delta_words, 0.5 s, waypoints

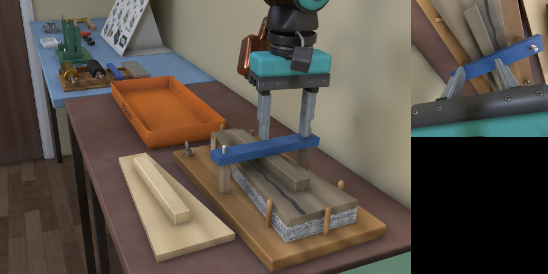R 124 275 658, -1 100 0, -98 0 -21, 56. Camera 389, 0 40 92, 100 0 0

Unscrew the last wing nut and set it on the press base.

R right 30 away 17 cw 8 open 1
